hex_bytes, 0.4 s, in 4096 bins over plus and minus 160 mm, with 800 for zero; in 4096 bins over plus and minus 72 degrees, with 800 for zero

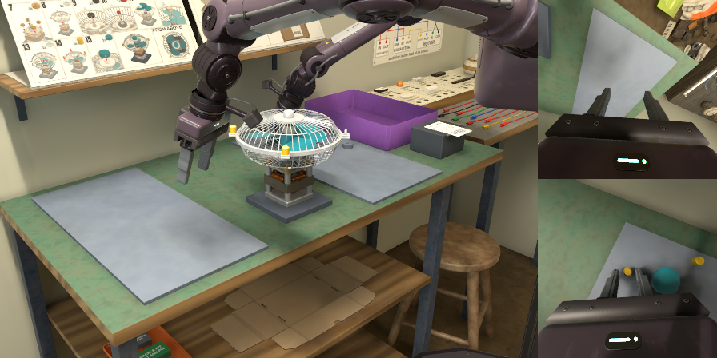R -15 556 1550, -49 85 18, 35 0 94, 30. L -145 391 927, -27 96 12, -43 0 -90, 60. Base. Camera 589, 0 41 91, 100 1 0

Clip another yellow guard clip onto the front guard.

7FA802878800800800BAA8048007FC80080080074B800800800
